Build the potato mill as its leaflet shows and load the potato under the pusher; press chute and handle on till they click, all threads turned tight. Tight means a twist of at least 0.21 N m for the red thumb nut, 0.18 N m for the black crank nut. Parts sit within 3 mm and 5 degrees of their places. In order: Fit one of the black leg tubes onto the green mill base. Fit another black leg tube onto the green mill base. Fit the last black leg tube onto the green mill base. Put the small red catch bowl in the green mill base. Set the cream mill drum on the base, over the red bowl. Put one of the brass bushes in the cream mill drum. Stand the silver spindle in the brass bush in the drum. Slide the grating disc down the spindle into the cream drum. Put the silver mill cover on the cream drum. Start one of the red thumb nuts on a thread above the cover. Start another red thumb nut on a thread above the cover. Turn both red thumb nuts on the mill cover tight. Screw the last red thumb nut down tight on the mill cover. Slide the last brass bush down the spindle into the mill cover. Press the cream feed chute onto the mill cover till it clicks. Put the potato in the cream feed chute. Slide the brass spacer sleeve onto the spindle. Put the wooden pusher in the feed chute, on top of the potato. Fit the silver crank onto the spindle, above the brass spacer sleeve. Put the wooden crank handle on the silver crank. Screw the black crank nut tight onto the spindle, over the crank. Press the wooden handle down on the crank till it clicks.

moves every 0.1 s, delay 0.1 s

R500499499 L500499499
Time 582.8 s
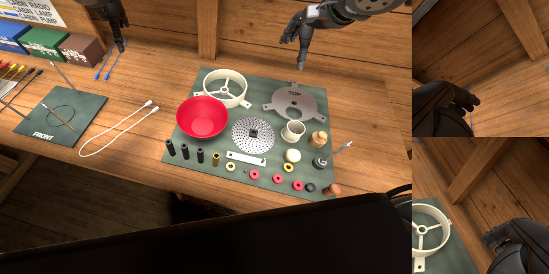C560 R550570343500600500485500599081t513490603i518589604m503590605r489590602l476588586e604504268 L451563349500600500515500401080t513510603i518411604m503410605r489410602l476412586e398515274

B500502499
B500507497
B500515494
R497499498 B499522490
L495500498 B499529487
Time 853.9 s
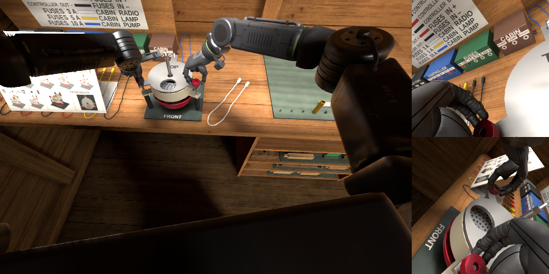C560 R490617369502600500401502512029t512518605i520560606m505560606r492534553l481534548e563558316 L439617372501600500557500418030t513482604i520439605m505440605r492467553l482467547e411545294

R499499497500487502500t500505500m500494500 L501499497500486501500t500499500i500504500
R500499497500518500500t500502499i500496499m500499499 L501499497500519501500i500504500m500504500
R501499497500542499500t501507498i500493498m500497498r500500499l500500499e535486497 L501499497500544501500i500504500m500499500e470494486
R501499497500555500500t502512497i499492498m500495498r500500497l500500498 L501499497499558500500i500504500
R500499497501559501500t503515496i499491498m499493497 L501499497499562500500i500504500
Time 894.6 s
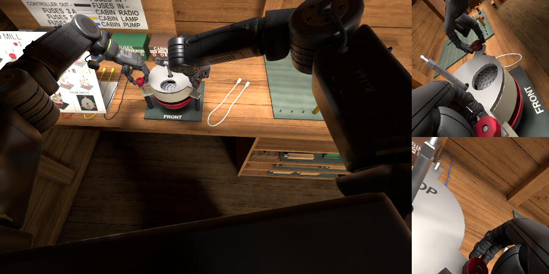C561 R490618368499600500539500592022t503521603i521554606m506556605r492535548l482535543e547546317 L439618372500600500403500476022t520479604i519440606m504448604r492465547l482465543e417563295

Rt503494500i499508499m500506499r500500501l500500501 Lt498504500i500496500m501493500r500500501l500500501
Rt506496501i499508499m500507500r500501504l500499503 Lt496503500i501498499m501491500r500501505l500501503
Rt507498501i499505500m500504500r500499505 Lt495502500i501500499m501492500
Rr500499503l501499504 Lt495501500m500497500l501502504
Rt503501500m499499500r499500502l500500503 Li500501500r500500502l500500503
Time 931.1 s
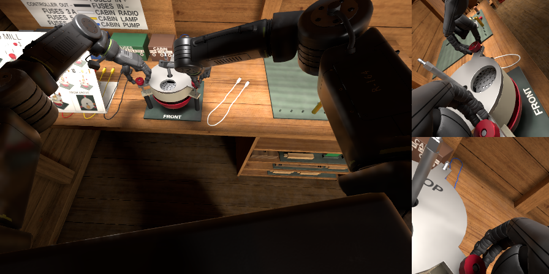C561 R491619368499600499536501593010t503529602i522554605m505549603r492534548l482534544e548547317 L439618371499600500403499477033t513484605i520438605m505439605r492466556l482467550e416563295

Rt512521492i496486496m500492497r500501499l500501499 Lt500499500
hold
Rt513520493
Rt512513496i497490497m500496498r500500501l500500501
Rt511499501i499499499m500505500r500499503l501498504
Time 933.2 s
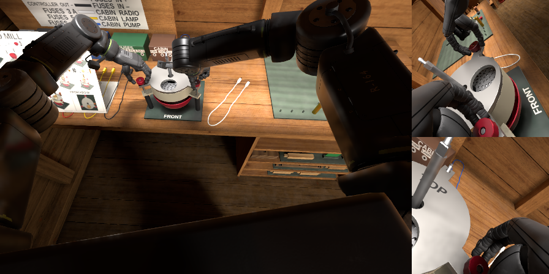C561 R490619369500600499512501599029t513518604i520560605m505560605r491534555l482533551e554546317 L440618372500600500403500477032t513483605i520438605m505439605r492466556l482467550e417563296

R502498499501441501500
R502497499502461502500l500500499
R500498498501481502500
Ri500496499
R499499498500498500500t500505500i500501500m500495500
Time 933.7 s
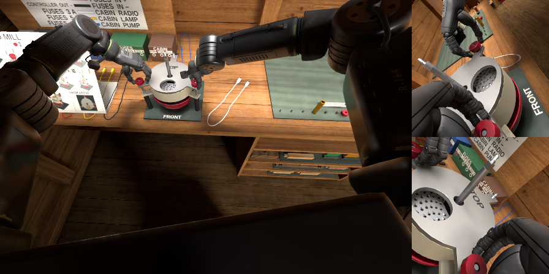C561 R490618368499600500460500592030t512518604i520561605m505560605r492534556l482533550e563545316 L439618371500600500403500477032t513483605i520438605m505439605r492466556l482467550e416563295

Ri500502500
Rt500501500m500495500
Ri500499500m500499500
Rt501510498i499495499m500495498r500500499
Rt502521494i499490498m499491496r500500497l501500498
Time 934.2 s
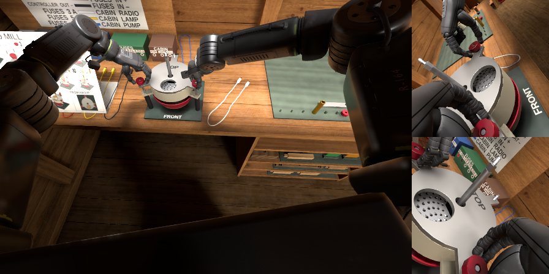C561 R490618369500600500459500591026t513519604i520561605m506556606r492534556l482533550e563545316 L439618372500600500403500477032t513483605i520438605m505439605r492466556l482467550e417563296

Rt502528490i499487497m499488494
Rt502526491i499490498m499488495
R500499499500510500500t502526491m500487495r500500498l500500498
R501499499500532500500r500500498e479500503
R501499499500552500500r500500498l500500498
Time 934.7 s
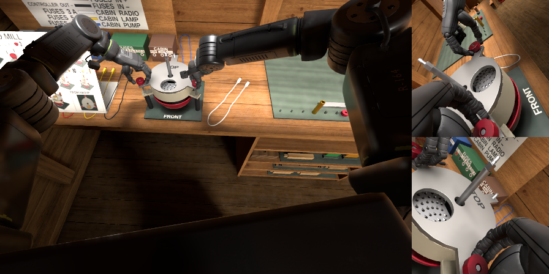C560 R490619369500600500465500594022t512522604i520557605m505556605r492534552l482533547e563545316 L439618372500600500403500477032t513483605i520438605m505439605r492466556l482467550e417563296

R501499500500565500500t503523492i499492498m499487495r500500498l501501498
R501499499501559499500t507525491i498491498m498485494r500500498e453509502
R500499499501539500500t510525491m499488495r500500498l500501498
Rt512525491i499492497r500500498
Rt514524491r500501498
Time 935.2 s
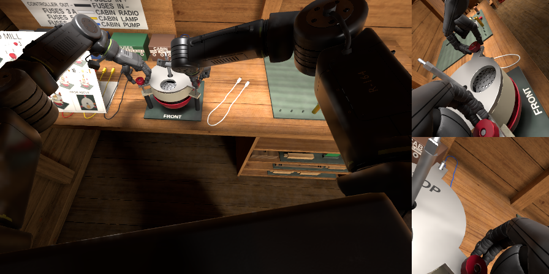C561 R491618369499600500538500593018t504524603i520555605m506554605r492534549l482534544e548547318 L439618372500600500403500477032t513483605i520438605m505439605r492466556l482467550e417563296

hold
Rt516524491i498492498l500501499
Rt513520494i498493498m499491496
Rt505508499i499497500m500496499
Rt500499500i500500499m500501500l500499501
R499499499t500499500i500501500
Rt501499500i500502500m500502500
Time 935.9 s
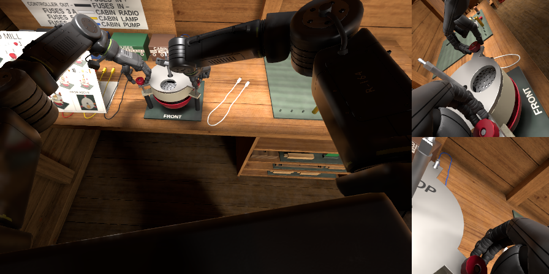C561 R491618369499600500539500592020t503522603i521556604m506555605r492535548l482534543e547547317 L439618372500600500403500477032t513483605i520438605m505439605r492466556l482467550e417563296

Rt501498500i500503500m500502500
Rt502495500i500505500m500505500r500499501
Rt506494501m500506500r500500503l501499503
Rt507496501i500503501m500504500r500499503l500499503
Rt506499501i499500501r500500505
hold
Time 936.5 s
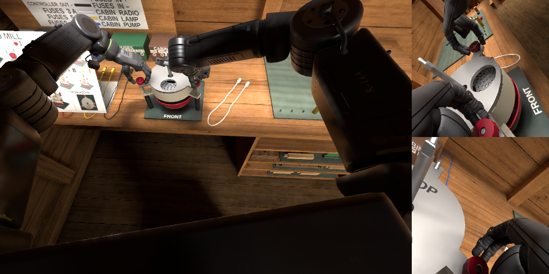C561 R490618369499600500539500592033t510516604i521562605m506562605r492534551l482533546e547547317 L439618372500600500403500477032t513483605i520438605m505439605r492466556l482467550e417562296

Rt502501500r499500503l500500501
Rm499500500l501500501
Ri500501500r500500502l501500501
Rl500500501
Rr500500501l500500501
Rl500500502
R501499499500492500500
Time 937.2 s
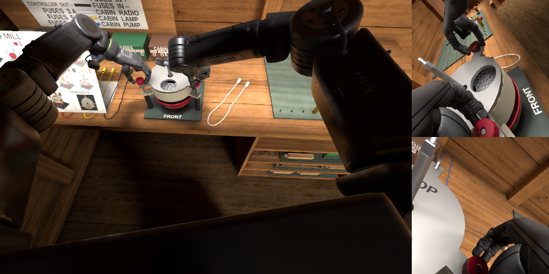C561 R490618368499600500539500592032t512517604i520562605m505562605r492534555l482533549e547547317 L439618371500600500403500477032t513483605i520438605m505439605r492466556l482467550e417562296

R501499499500474500500
R501499499500457500500e532494499
R502499499500447500500
R501498498500451500500
R500497498501468501500
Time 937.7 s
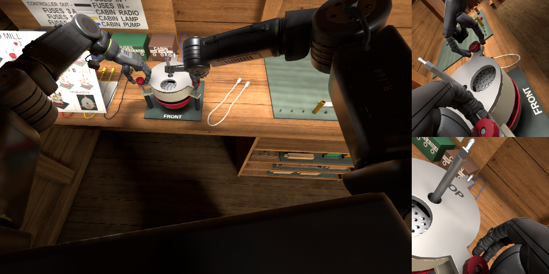C561 R490618369500600499493501600032t512517604i520562605m505562605r492534555l482533550e556545317 L439618371500600500403500477032t513483605i520438605m505439605r492466556l482467550e417562296

hold
R499498499
hold
hold
Rt500505500i500495500m500495500
hold
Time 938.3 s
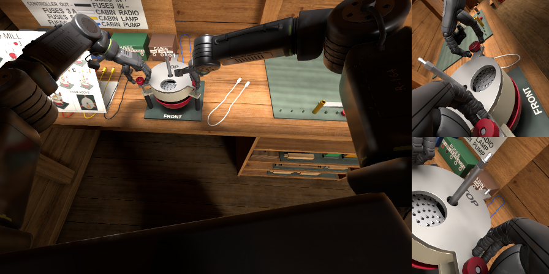C561 R490618368499600500473500596032t512517604i520562605m505562605r492534555l482533550e561545317 L439618372500600500403500477032t513483605i520438605m505439605r492466556l482467550e417562296

Ri500495500
Rt500499500i500495500m500495500
Ri500497500m501500500
Rt501510498i500496499m500496499r500500499
Rt502521494i499492497m500493497r500500497l500500498
Rt503529490i498488496m499488495l501500498
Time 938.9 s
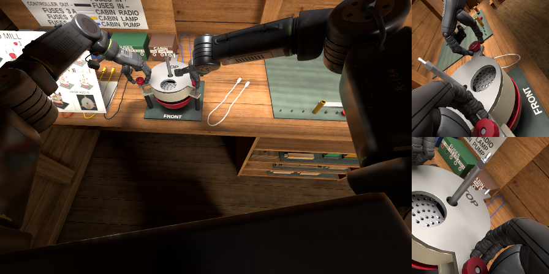C561 R490618368499600500474500596024t512519604i520556606m505557605r492534555l482533550e561545316 L439618371500600500403500477032t513483605i520438605m505439605r492466556l482467550e417562296

Rt503526490
Rt503526491i498487496m500487495r500500498l501501498
Rm500487495r500500498
Rr500500498l500500498
Rt503526490r500500498l500500498
hold
Rr500500498l500500498
R500499499500507500500
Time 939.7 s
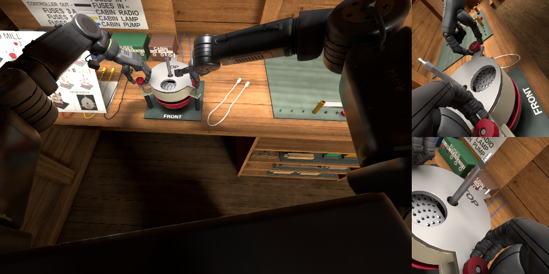C560 R490618368499600500473500596021t513522604i520555605m505556605r492534550l482533545e561545317 L439618372500600500403500477032t513483605i520438605m505439605r492466556l482467550e417562296

R500499499500514500500e489498501
R500499499500514500500r500501499l500501499
hold
R501499499
hold
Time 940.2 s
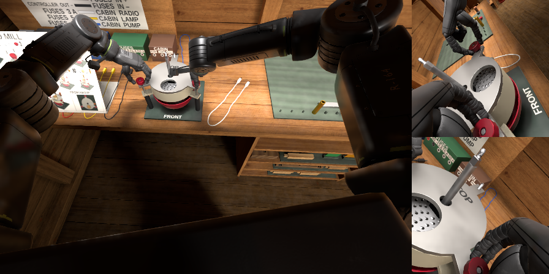C561 R490618368499600500486500599021t510522604i520554605m505556605r492535548l482534543e559545317 L440618372500600500403500477032t513483605i520438605m505439605r492466556l482467550e417563296

Rt507526490i498489496r500501499l500501499
hold
R502499499500504500500
R501499499500511500500
R501499499500514500500
R501499499500512500500
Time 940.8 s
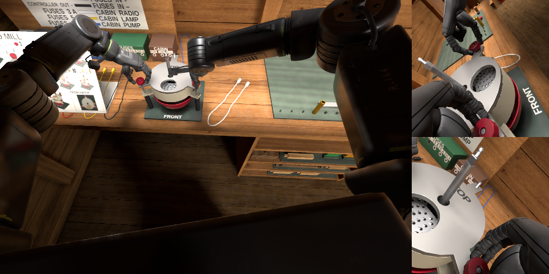C561 R490618368499600500493500600021t509522604i520554605m506557605r492535547l482535542e557545317 L440618372500600500403500477032t513483605i520438605m505439605r492466556l482467550e417563296

R502499499t509527490m499486493r499501500
hold
Rt512526490m499485493
hold
hold
R502499499500507500500
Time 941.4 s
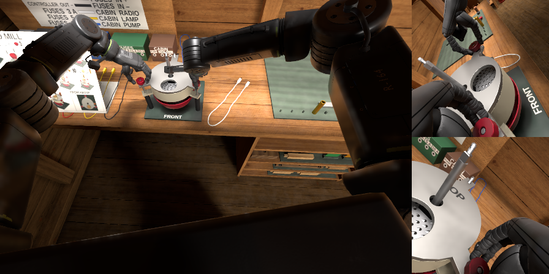C561 R490618368499600500500500600021t508522604i520554605m506557605r491536547l481535542e556546317 L440618371500600500403500477032t513483605i520438605m505439605r492466556l482467550e417563296

R502499500500514500500t513527490
R502499499500515500500
hold
R502499499
Rt515527489m498484493
